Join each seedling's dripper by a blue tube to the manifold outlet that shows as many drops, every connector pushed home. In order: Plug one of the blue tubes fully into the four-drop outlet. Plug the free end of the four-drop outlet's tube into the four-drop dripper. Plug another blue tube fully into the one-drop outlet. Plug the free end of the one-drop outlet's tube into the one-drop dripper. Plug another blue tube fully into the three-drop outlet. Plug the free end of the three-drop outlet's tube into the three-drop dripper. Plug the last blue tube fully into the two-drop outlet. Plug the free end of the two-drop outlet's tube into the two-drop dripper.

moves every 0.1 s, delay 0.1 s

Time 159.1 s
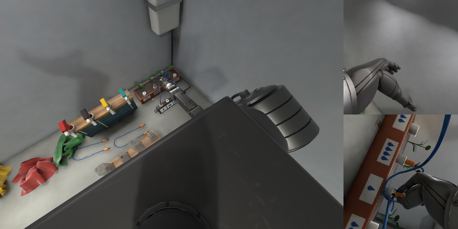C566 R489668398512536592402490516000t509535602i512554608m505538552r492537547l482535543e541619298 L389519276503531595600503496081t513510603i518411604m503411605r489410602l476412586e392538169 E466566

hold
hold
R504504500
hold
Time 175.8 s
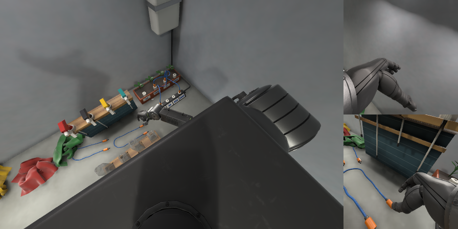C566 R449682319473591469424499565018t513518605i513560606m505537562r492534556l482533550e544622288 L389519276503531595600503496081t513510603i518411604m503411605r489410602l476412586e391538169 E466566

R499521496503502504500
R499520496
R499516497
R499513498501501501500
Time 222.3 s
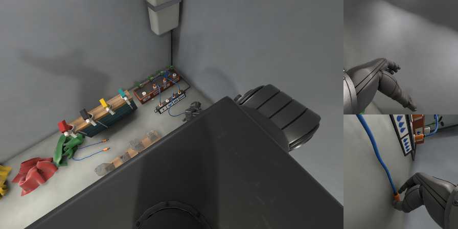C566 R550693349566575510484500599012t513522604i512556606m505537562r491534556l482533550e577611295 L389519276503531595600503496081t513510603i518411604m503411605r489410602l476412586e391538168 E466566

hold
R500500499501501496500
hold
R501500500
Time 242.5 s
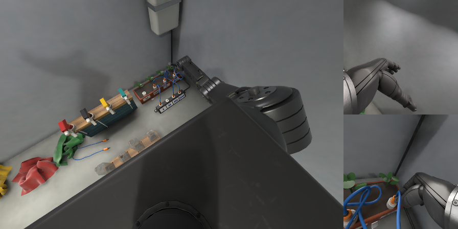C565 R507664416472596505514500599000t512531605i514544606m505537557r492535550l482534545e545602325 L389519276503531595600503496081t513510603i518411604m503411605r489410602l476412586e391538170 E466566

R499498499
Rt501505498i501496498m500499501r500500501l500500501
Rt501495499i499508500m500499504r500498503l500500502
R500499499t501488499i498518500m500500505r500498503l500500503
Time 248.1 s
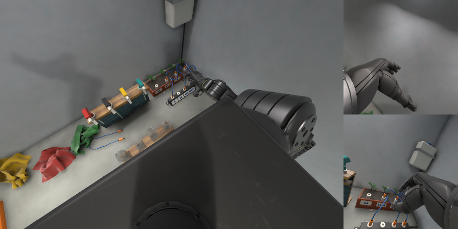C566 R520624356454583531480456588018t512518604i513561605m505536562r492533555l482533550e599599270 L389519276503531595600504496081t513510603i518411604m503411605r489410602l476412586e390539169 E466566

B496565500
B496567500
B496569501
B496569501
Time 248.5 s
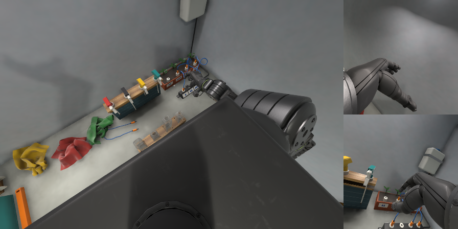C566 R520624356454583531480456588018t512518604i513561605m505536562r492533555l482533550e602599272 L389519276503531595600503496081t513510603i518411604m503411605r489410602l476412586e394539171 E466566

B496569500
B496567500
B497565500
B497561500
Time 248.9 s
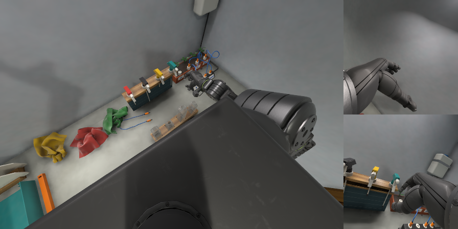C566 R520624356454583531480456588018t512518604i513561605m505536562r492533555l482533550e600599270 L389519276503531595600503496081t513510603i518411604m503411605r489410602l476412586e391539169 E466566

B497557500
B497553500
B497548500
B497542500
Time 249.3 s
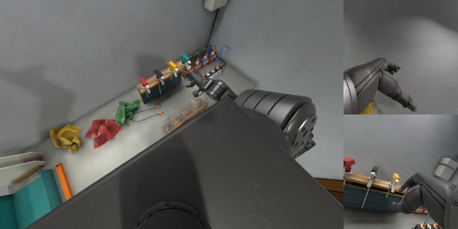C566 R520624356454583531480456588018t512518604i513561605m505536562r492533555l482533550e600599270 L389519276503531595600503496081t513510603i518411604m503411605r489410602l476412586e391539169 E466566

B498535500
B499528500
B499520500
B499513500
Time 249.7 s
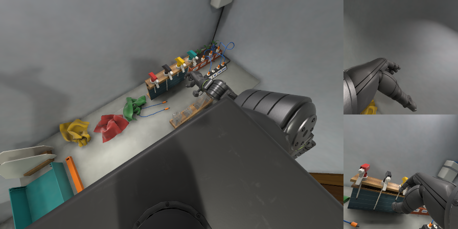C565 R521624357454583531480456588018t512518604i513561605m505536562r492533555l482533550e601599272 L389519276503531595600503496081t513510603i518411604m503411605r489410602l476412586e392539170 E466566

hold
hold
hold
hold
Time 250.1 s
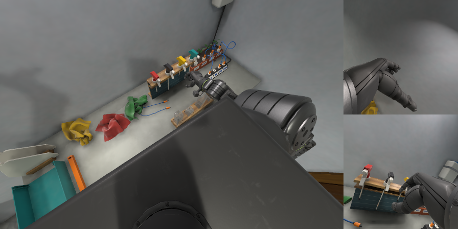C566 R520624356454583531480456588018t512518604i513561605m505536562r492533555l482533550e599599270 L389519276503531595600503496081t513510603i518411604m503411605r489410602l476412586e391539169 E466566

hold
hold
R497500499502500498500t500502500i500499500
R495502499504500496500t500503500i500498500
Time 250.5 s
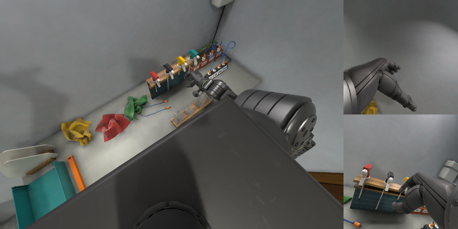C566 R520624356454583531480456588018t512518604i513561605m505536562r492533555l482533550e599599270 L389519276503531595600503496081t513510603i518411604m503411605r489410602l476412586e391539169 E466566

R491508499508500491500t501508498i501494499m500500498r500501499l501500499
R488514498511500487500t500501500i500501500m500501500r500500501l501500500
R484521497513500483500t500504499i500496499m500501500r500501500
R483526495513499481500t499497501i499501501m500500501r500500501l500500501
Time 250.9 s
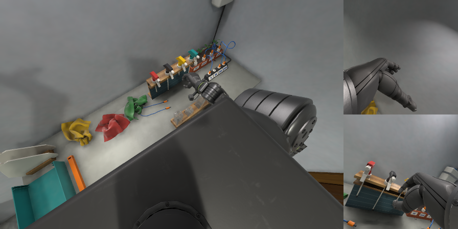C566 R517628356465585541474450582013t513522604i513558604m505537562r492534555l483533550e592606267 L389519276503531595600503496081t513510603i518411604m503411605r489410602l476412586e391539169 E466566

R482530495512498479500t500502500i500498500
R482532495510498478500t500497501i500501501
R482534496507498477500
R483535497504499477500
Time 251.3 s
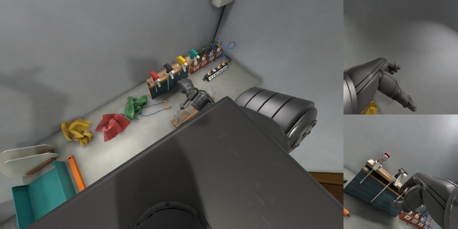C566 R511639355486585551459448575014t513521605i513558605m505537562r492534556l482533550e582613264 L389519276503531595600503496081t513510603i518411604m503411605r489410602l476412586e391539169 E466566

R483535498501500476500
R483534499498501476500e471515511
R483534499496503476500e468515514
R484534500495504477500
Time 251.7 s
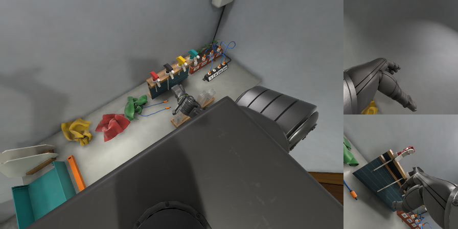C566 R507649355507586551448459575015t513520605i513558605m505537562r492534556l482533550e574617265 L389519276503531595600503496081t513510603i518411604m503411605r489410602l476412586e391539169 E466566

R484534501494506477500
R483534501493507478500e460511520
R482534502493508478500e462508529
R482535504493509479500e463505537
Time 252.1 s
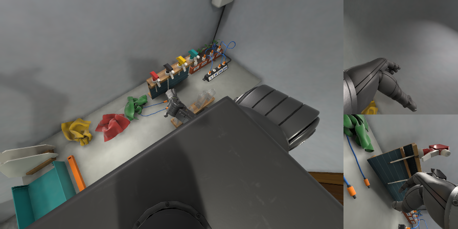C566 R501663355536583543446482582015t513520605i513558605m505537562r492534556l482533550e558623272 L389519276503531595600503496081t513510603i518411604m503411605r489410602l476412586e391538169 E466566

R481538507493510480500e455504535
R480539509494509482500
R479538511496506487500
R479533512498503493500
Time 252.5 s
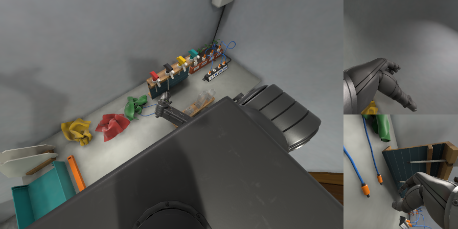C566 R495675357558575533452498588015t513520605i513558605m505537562r492534556l482533550e543623283 L389519276503531595600503496081t513510603i518411604m503411605r489410602l476412586e391539169 E466566

R484525510
R489516508
R495508505
hold
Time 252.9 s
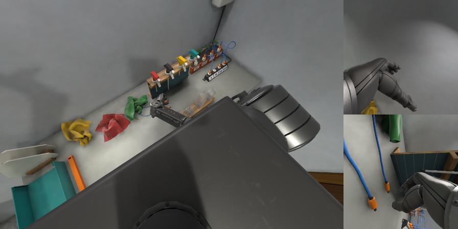C566 R491682360560573532453500588015t513520605i513558605m505537562r492534556l482533550e535622286 L389519276503531595600503496081t513510603i518411604m503411605r489410602l476412586e391539169 E466566

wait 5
R502500500
hold
R502500500
R502500500
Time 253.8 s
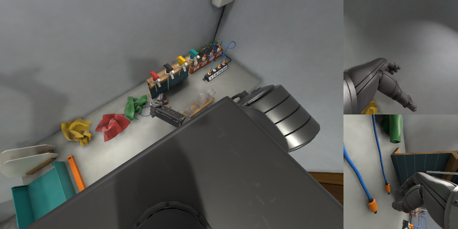C566 R490683361559574532453500588015t513520605i513558605m505537562r492534556l482533550e534622287 L389519276503531595600503496081t513510603i518411604m503411605r489410602l476412586e391539169 E466566

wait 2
R501502501
R500506502501500501500
R498512505503500502500
R497517507505500503500
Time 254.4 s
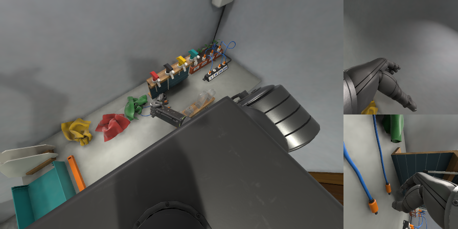C566 R490685362559574532453499588015t513520605i513558605m505537562r492534556l482533550e533622288 L389519276503531595600503496081t513510603i518411604m503411605r489410602l476412586e391539169 E466566

R497518509505500503500
R497518508
R497514507502500502500
R498511505501500501500
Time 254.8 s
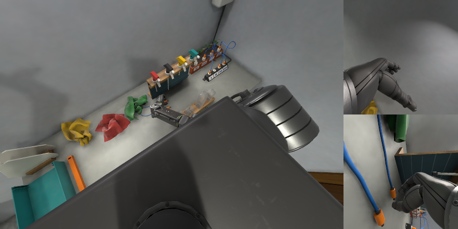C566 R489691365557574536453494588015t513520605i513558605m505537562r492534556l482533550e528620291 L389519276503531595600503496081t513510603i518411604m503411605r489410602l476412586e391539169 E466566

R499507503
R500505502
hold
hold
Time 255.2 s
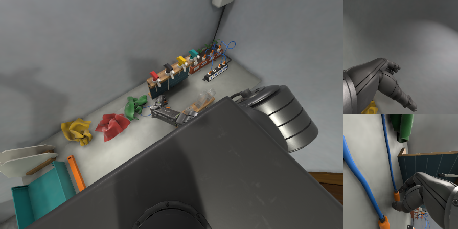C566 R488693366557574536454493588015t513520605i513558605m505537562r492534556l482533550e526619293 L389519276503531595600503496081t513510603i518411604m503411605r489410602l476412586e391539169 E466566

hold
Rt501504500i500497500
R501500500t500506500i500495500
Rt500506500i500494500
Rt500506500i500494500
R501500500t500505500i500494500
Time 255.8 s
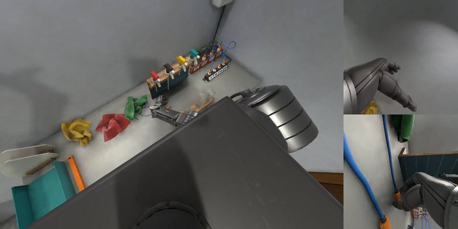C566 R488693366557574536454493588007t512525605i513553606m505537562r492534556l482533550e526619293 L389519276503531595600503496081t513510603i518411604m503411605r489410602l476412586e391539169 E466566

Rt501505500i501494500
Rt501503499i501496499
Rt502508497i502491497m500500499r500500499l500500499
Rt502514495i502486494m500500497r500500497l500500498
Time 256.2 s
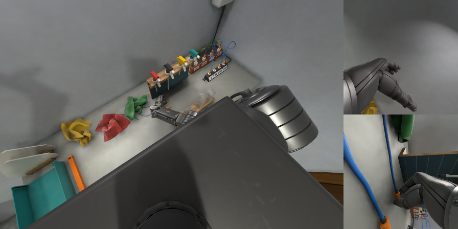C566 R488693366557574536453493588003t512527605i513551606m505537562r492534556l482533550e526619293 L389519276503531595600503496081t513510603i518411604m503411605r489410602l476412586e391539169 E466566

Rt502516495i502485494
Rt502516495i502485494m500500497l501500498
Rm500500497r500500498l501500498
R501501499r500500498
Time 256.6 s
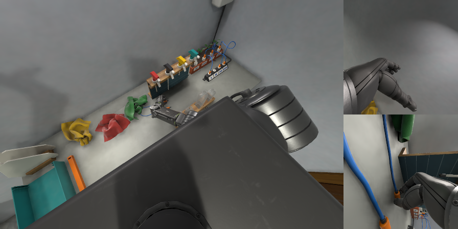C566 R488693366557574536454493588002t512528605i513549605m505537559r492534553l483533548e525619293 L389519276503531595600503496081t513510603i518411604m503411605r489410602l476412586e391539169 E466566

Rt502516494i503485494m500500497r500500498l500500498
R501500500
R501498500t503517494i503483494m500500498r500500498l500500498
R501495500i502483493m500500498r500500498
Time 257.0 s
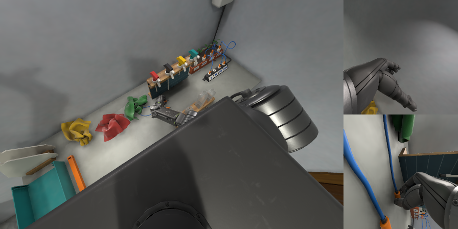C566 R488693366557574536454493588001t511529604i514550606m506537555r492533551l482533546e525619293 L389519276503531595600503496081t513510603i518411604m503411605r489410602l476412586e391539169 E466566

R501493500t503514495i501485494m500500498r500500498l500500498
R502492500m500501498r499501498l500501499
Ri503485494l500501499
R502497499t503515495
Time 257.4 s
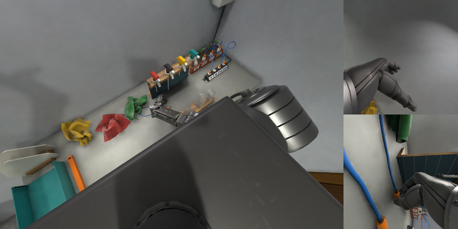C566 R488691366557574536453493588002t512528604i513549605m506537553r492534548l482534544e527620292 L389519276503531595600503496081t513510603i518411604m503411605r489410602l476412586e391539169 E466566

hold
hold
Rt503516494i502485494r500501499l500501499
Rt503517494i502484494
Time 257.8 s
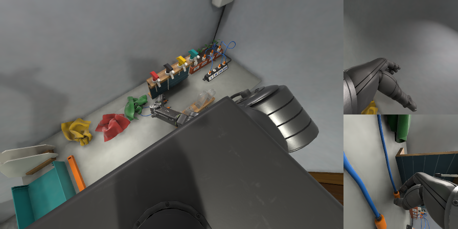C566 R488691365557574536454493588002t512528604i514549606m506538553r491534548l482534543e527620292 L389519276503531595600503496081t513510603i518411604m503411605r489410602l476412586e391539169 E466566

hold
Rr500501500
R501499499500501500500
R501497498499501499500
